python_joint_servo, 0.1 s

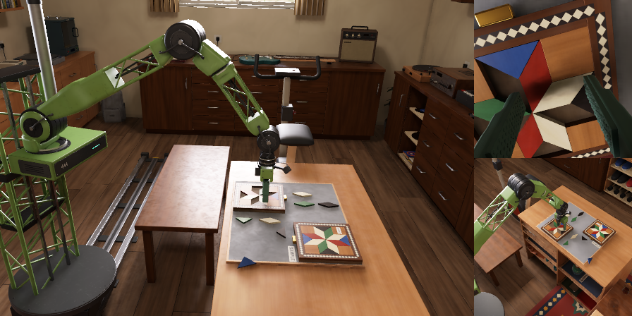R joints -9 56 88 -7 35 1, 958 129 41, 2 -7 -100, 24 -97 7, 64. Torso joints 687. Base. Camera 1243 -1199 831, -27 87 -42, 95 30 2
arm.servo_j([-0.161, 0.985, 1.537, -0.121, 0.618, 0.013])
arm.gripper.move(0.064)
torso.move(0.687)
base.move(0.000, 0.000, 0.000)

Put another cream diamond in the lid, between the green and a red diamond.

arm.servo_j([-0.146, 0.970, 1.536, -0.010, 0.630, -0.091])
